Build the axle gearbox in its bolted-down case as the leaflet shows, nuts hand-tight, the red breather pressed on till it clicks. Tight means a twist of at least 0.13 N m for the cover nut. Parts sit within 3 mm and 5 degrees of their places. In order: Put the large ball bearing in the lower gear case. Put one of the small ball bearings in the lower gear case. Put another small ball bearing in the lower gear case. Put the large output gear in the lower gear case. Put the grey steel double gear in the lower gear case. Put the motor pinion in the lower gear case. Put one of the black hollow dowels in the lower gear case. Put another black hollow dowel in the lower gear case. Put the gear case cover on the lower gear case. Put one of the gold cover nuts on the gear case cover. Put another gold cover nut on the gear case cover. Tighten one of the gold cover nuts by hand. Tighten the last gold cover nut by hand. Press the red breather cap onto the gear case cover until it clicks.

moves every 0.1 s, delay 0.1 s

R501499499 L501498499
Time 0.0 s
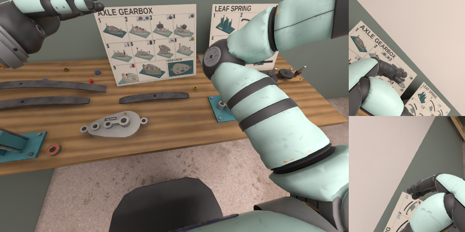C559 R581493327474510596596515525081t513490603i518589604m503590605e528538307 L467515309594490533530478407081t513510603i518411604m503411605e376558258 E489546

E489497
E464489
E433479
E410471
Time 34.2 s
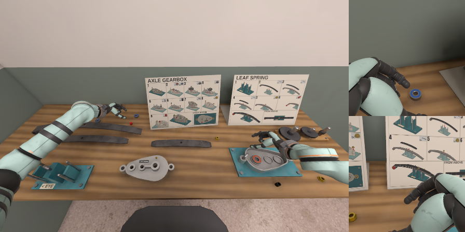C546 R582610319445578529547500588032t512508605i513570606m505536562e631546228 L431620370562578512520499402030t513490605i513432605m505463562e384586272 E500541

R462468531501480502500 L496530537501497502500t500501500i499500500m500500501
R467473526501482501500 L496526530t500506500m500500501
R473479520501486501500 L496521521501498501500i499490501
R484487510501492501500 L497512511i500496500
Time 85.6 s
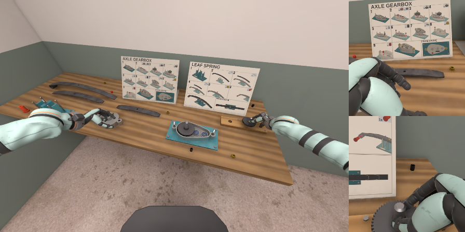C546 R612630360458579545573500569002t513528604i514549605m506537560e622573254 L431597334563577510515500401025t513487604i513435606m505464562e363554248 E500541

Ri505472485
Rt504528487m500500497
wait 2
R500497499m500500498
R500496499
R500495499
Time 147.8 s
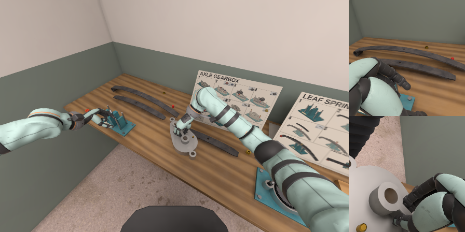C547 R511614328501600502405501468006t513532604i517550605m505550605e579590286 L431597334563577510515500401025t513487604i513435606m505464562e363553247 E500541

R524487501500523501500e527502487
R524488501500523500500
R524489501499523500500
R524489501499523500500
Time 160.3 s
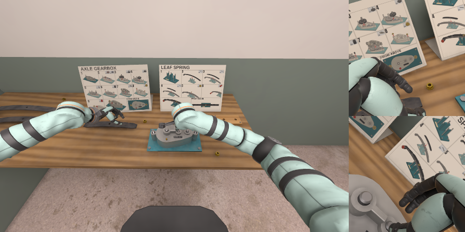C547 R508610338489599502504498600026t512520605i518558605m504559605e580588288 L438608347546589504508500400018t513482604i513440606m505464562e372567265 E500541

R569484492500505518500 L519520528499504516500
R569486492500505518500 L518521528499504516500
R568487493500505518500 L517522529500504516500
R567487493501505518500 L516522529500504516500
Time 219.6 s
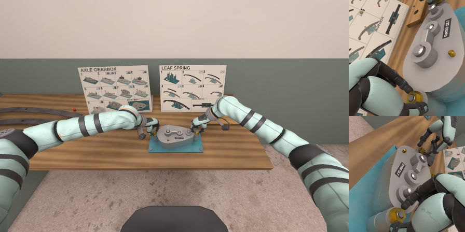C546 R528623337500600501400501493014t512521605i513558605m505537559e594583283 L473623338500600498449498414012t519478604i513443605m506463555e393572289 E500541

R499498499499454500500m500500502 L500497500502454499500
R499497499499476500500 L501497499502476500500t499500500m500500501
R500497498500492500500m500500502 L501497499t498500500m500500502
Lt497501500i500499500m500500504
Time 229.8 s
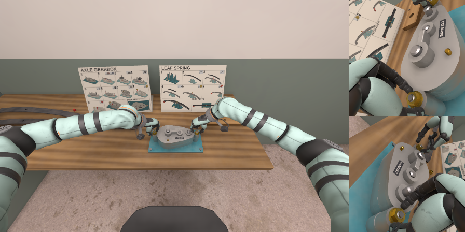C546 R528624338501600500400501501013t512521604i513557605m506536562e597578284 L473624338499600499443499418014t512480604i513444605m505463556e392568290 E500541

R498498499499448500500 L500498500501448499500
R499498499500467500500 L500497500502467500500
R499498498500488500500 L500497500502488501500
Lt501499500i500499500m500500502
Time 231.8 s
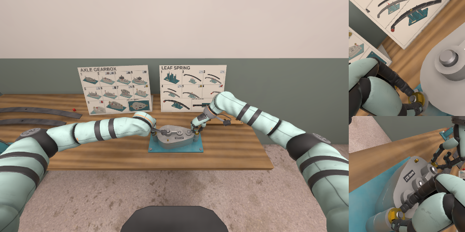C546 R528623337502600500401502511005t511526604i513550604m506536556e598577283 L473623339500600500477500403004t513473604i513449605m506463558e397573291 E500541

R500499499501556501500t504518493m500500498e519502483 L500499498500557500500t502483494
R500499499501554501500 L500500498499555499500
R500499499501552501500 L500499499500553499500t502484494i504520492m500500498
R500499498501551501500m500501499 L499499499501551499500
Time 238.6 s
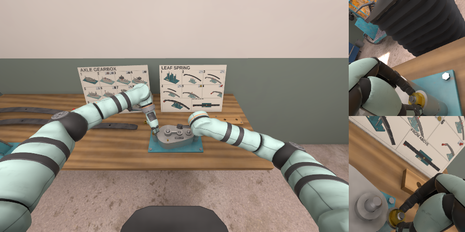C547 R528624337501600499523501597006t505526603i513552605m506537553e590586283 L473624338500600500432500573009t511476605i515448605m506462553e415568301 E500541

R498498499500443501500t502497500i500502499 L499498499500444499500t500504500i500497500e454501479
R500498499500442501500t505496501i500505500m500501503 L499498500500443499500t502504500i499494500m500501504
R501498499500443501500t507496501i500506500m500499503 L499499500500443499500t502502500i499495500m500500505
R501498500500446501500t505498501i500504501m500499507 L499499500500445499500t501500500i498496500m499500505
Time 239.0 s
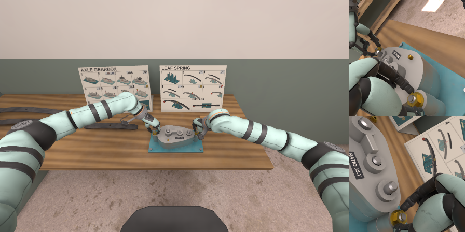C546 R528624337502600500441501580013t510521604i513556605m506538555e603577279 L473624339499600500400499497015t512480605i514443606m506463556e397567293 E500541

R501498501500449502500m499499506 L500498499501448499500i499499500m499500505
R500498500499450502500m499500505 L501498498500450499500m500501504e490502492
R500498499499449501500t500501500 L501498498500449498500t500499500m500501503
R499498499499447500500m500500502 L500498499501446499500m500500502e508524499
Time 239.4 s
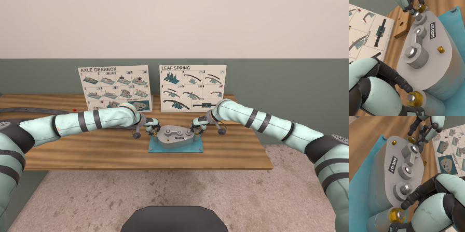C546 R528624337501600501401501516014t512521605i513558605m505536561e600574283 L473624338500600498431499428014t512480605i513442606m505464561e392566290 E500541

R498497498499444500500 L499497500501444500500i499501500
R498497498499452501500 L500497501502452500500
R499498499499474501500 L501497500502474500500
R500498498 L501498499502492500500
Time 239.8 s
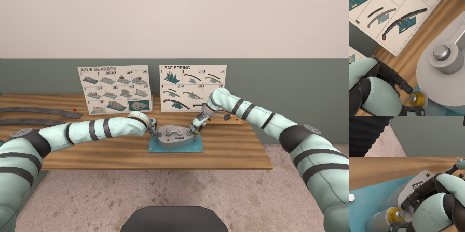C547 R527624337499600500411500453013t512521604i513558605m505536562e588573291 L473624338501600499488500401014t512479605i512442606m505463562e399573292 E500541

R500497498500499499500
L500498498
R500499498500493500500t500504500i499496500 L500498498500492501500t500494500i500506500
R500499499500477500500t500505500i499495500 L499499499499472500500
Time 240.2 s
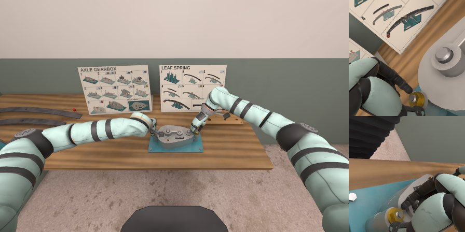C546 R527623337500600500414500449012t512522604i513557605m505536562e587573292 L473623338501600501494501400012t512478605i512443606m505463562e400574293 E500541

R500499499500470499500t500505500i500495500 L500499500499464500500t500494500i500507500
R500499499500480499500t500505500i501494500 L501499500500476501500t501497499i501504499
R500498499500490500500t501502499i501497499 L500498499501489501500t502489496i502511496m500500499
R500498498500494500500t501509497i502490496m500500498 L500498498501494500500t503481493i503516493m500500497
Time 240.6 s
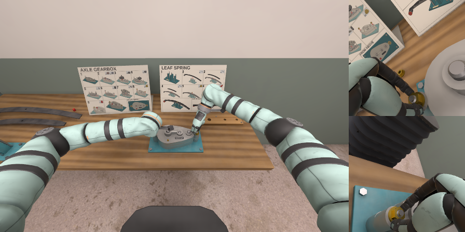C547 R528623337500600500434500425006t513526605i513553606m505536562e579571296 L473624338500600500531500405006t512475605i513449605m505463562e407577295 E500541

R500499498500495499500t502516494i503483493m500500497 L500498498500495500500t503479492i503517493
R500498498500496500500t502519493i503482493 L500498499500496500500i503518493m500500497
R500498499500505500500m500500497 L501498499500505500500m500500497
R500499499501528500500m500500497 L501499499500529500500e480493492
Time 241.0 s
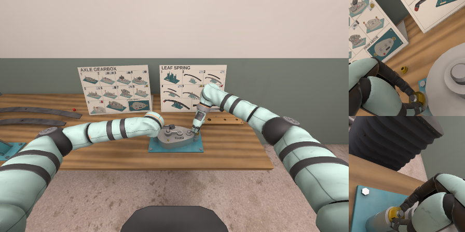C547 R527624337500600500435500424004t513527604i515551605m505536559e579571296 L473624338501600500532500405004t512473604i513450605m505463558e408577295 E500541

R500499499501548500500 L501499499500549500500m500500497
R501499499500555500500m500500497 L501499499500556500500
R501499499500555501500 L501499498500557500500
R501499499501554501500t505520493m500500497 L500499498500556499500m500500498
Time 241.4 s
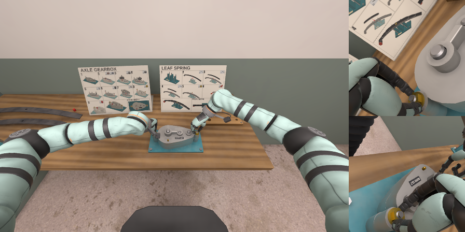C546 R528624338501600500400501491004t511526604i515550605m505537556e596574286 L473624339499600500455499411004t512473604i513449605m505463555e394570290 E500541

R501499499501553501500 L500499498500555499500
R500499498500552501500 L500499498500553499500
R500499498500552501500t506520492m500501499 L500499499500552499500m500499498
R499499498501553501500 L500499499500553500500
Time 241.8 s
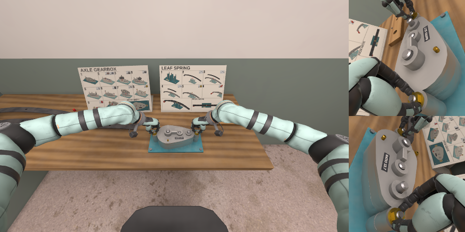C546 R528624338501600499424501565004t511526604i515550605m505537554e604572280 L473624338500600500404500471004t512473604i513449605m505463554e393565291 E500541

R499499498501555500500 L500499498500556500500
R498499498501556500500 L500499498500557499500
R498499498501556500500 L500499498500557499500
R498499499501556500500 L500499497500557501500
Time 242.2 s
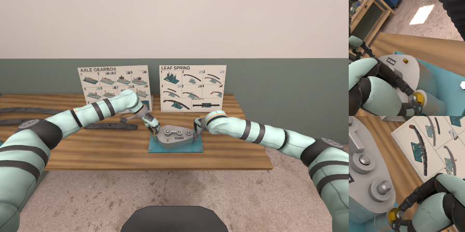C547 R528624337500600499498501600005t511527604i515550605m505537553e597580282 L473624338501600500416501554005t512473604i513449605m505462552e408569299 E500541

R498499499501552500500 L500499497501553501500
R497499499501532499500t508520493i501485494 L500499498501533501500
R497498499501511499500
L499498498500502502500
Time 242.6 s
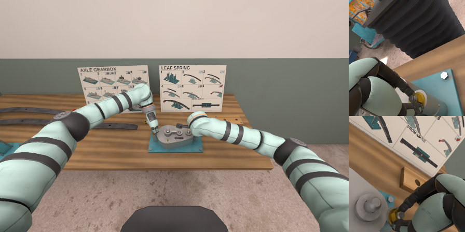C547 R528624337500600500546500589005t511526604i514550605m505537553e586585286 L473624338502600500453500588005t513474604i513450605m505462552e421568303 E500541

hold
hold
R498499500500503500500t506515495i502489496 L499499498500501501500t502484495i502513495
R498499500500500500500t502505499i501496499 L499499498500499500500t501495499i501504499
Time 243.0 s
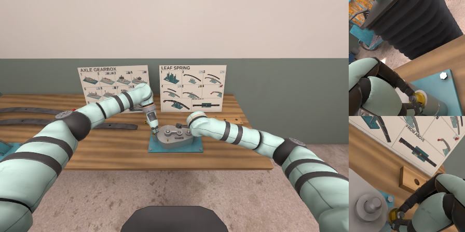C546 R528624337500600500548500588005t512526604i513550605m505537553e586585287 L473624338501600500454501589005t513474604i513450605m505462552e422568303 E500541

R498499500500479500500t500499500i500501500 L499499498500479500500t500501500i500499500
R497499500499456500500t500499500i500501500 L499499499500456501500t500501500i500498500
R498499499500445500500t500499500i500502500 L498499499500445501500t501501500i500498500e452502481
R499499499500443500500t500498500i500502500 L498498499500442500500t501501500i500498500
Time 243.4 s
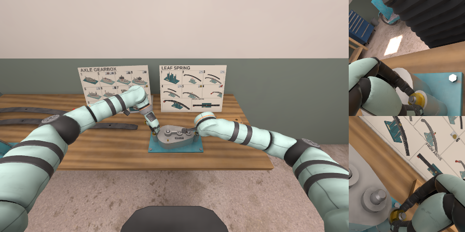C547 R528624337501600499496501600009t512523604i513553605m505537553e597581282 L474624338500600500415500553010t512477605i513447605m505462552e409569299 E500541

R500498499500443500500t500497500i500503500 L499498500500442499500t501503500i500496500m500500501
R501498500500443501500i500503500 L499499501501443499500i499496500m500501505
R501498501500446502500 L499499500501446499500t500502500i499496500m500502506
R501498501500450502500m500499502 L500498498500449499500m500501506
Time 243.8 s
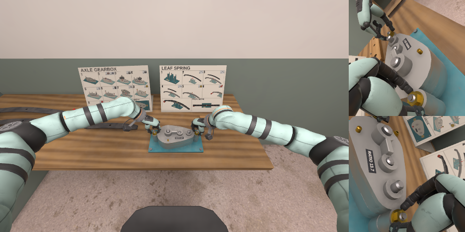C546 R528624337502600500422502563013t512521604i513556605m505537553e604572281 L473624339499600500404499471014t513479605i513443605m505463556e394564292 E500541

R500498500500450501500m500499504 L500499497500450499500m500501504e493507493
R499498499500447501500i499501500m500499506 L500498498501448499500m500501503
R499498499499445501500m500500505 L500498500501445499500i500501500m500500502
R499498499499444501500i500501500m500500504 L500498501501443499500m500500502
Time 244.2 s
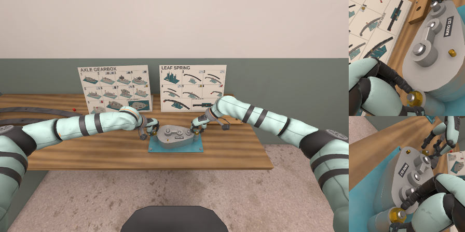C546 R528624337501600500401501489013t512521604i513557605m505536559e596572287 L473624338500600498453498412014t513479605i512442605m505464561e393569290 E500541

R499498499500458501500m500500502 L500497500502458499500i500501500
R499497499500481500500t501500500m500500502 L501497499503481500500m500499501
hold
hold
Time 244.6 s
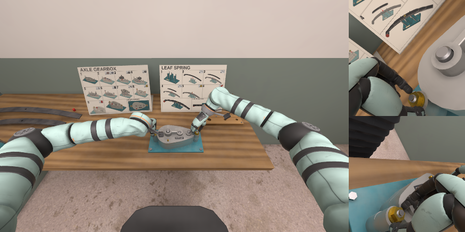C547 R528624337500600500412500453014t513521604i513557605m505536561e588572291 L473624338501600500490500401014t512479605i513442605m506464562e399573292 E500541

Rm500501501
hold
R500499499500494500500t500503500i500498500 L500499500500494500500t500496500i500504500
R500499499500472500500t500505500i500496500 L500499499499472500500t500494500i500505500
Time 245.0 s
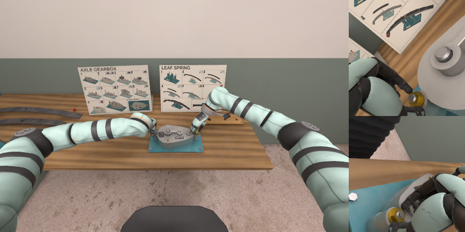C547 R528624337500600500414500450013t513521604i513557605m505537562e587572292 L473624338501600501493501400013t513479605i513443605m506463562e399573293 E500541

R500498499500457500500t500505500 L500498499499457500500i500505500
R499498499500468500500t500504500i500496500 L500498499500468500500t500495500i500505500
R499498499500485499500t500504500i500496500 L500498499501486501500t501495499i501505499
R500498498500494499500t500503499i500497499 L500498499501494501500t502488496i502511496m500500498
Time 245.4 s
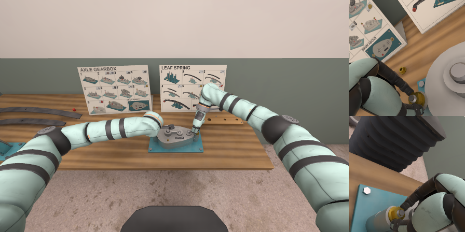C547 R527624337500600500444500417007t513526605i513554605m505537562e576570297 L473624338501600500537500407007t512475605i513448606m506463562e409576296 E500541

R500498498500495500500t501510497i502490497m500500498 L500499498500495500500t502480493i503517493m500500497
R500499498500495500500t502517493i503483493m500500497 L500499499500495500500t502480492i503517492
R500499499500502499500t502519493i503483493 L500498499500501500500t502480492i503519492m500500497
R500498499501525499500t502519493i503483493m500500497 L501498499500523500500i503518493
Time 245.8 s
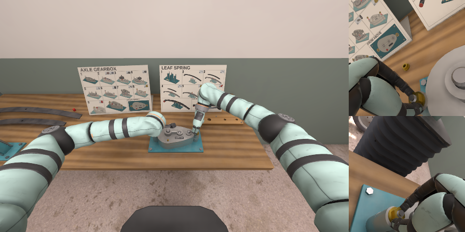C547 R527624337500600500447500415004t513527604i514552605m505537560e575570298 L473624338501600500540500409005t512474604i513450605m506463559e410576296 E500541

R500498499501547500500i502483493 L501499499500545500500m500500497
R501499499500556501500m500500497e547507478 L501499499500554500500t503482494i503516494
R501499499500559501500 L500499498500556500500t503480493i503518493m500500497
R500499500501559501500 L500499498500556500500e474479489
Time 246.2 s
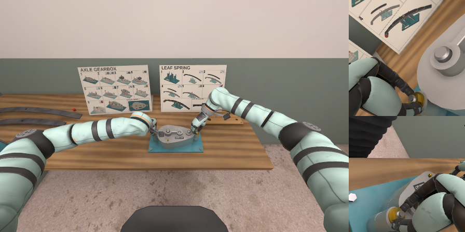C547 R528624337502600500402502478005t512527604i513551604m505537557e594572289 L473624338500600499467499405004t511473604i513449605m506463556e396572291 E500541

R500499499501558501500t504520493i503484494m500500498 L500499498500556499500t504481493m500500498
R500499499501556501500 L500499499500554499500i504519492m500499498
R500499499501554502500e513498490 L500499499500551499500
R499499498501553501500m500500498 L500499499500551499500
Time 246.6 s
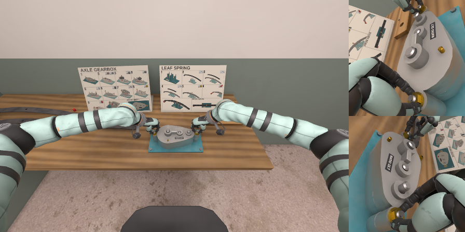C546 R528624338501600500419501559005t512526604i514550604m506537555e605569281 L473624339499600500409499459003t509472604i519450605m506462553e392564291 E500541

R499499498501554501500 L501499498500551499500
R499499498501557501500 L501498497500535499500t509483493i496519491
R498499499501558500500 L500498497500514499500
R498499499501559500500t507520492i502485494m500501499 Lt512481493
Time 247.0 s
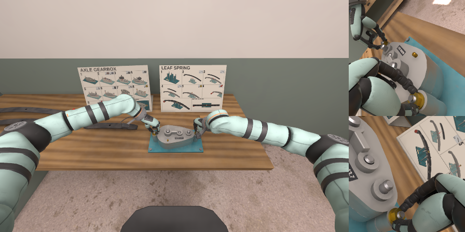C547 R528624337500600499491501600005t510527604i514550604m506537553e598576283 L473624338501600500400501509005t509474604i513451605m506462553e398568294 E500541

R498499499501557499500 Lt510481493i503514494
R498498499501538498500 Lt509480493i503515494
R497498500501515499500 Lt507479492i503516493
Lt505480493i503517493
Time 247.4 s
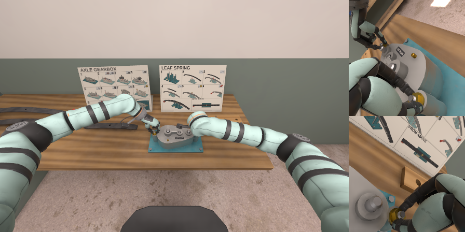C547 R528624337500600500546500589005t511527604i514550604m506538552e587582288 L473624338501600500400501509005t514473604i513449605m506462553e398568294 E500541

R499498500 Li503518493
Rt507517494i501487495 Lt504483494i503515494
R499498500500501499500t503507498i500494498 L500498498500501500500t502493498i501506498
R499498500500502499500t500499500i500501500 L500499498500502500500t500501500i499500500
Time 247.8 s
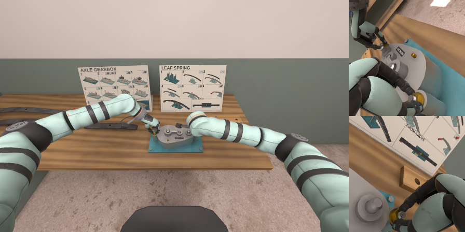C547 R528624337500600500547500588006t511526604i513551604m506538552e587582288 L473624338501600500401501510005t514473604i514449605m506462553e398568294 E500541

R498499500500484500500 L500499499500485501500t500501500i499499500
R499499499500460500500t500499500i501502500 L499499499500462501500t500502500i499499500
R500498499500447500500t501499500i501503500 L499499499500451501500t500502500i499498500
R500498499500445500500t500498500i500503500e534480486 L500499498500450500500t500504500i500497500
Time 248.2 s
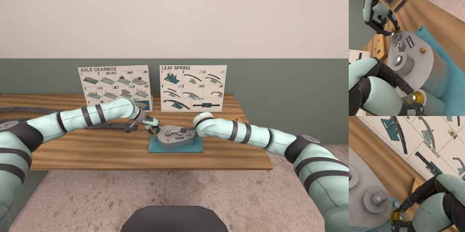C546 R528624337501600499500501600009t510524604i514554605m506538552e597579284 L473624339499600500406499465009t514476604i513445606m506462553e393563292 E500541

R501499500500444501500i500502500 L500499499500450499500i500498499e495505495
R501499501500444501500i500501500 L500499500501449499500
R500498500500444501500t501498500m500499502 L499499500501448500500
R499497500500445501500m500499503 L499497500502449500500m500500501
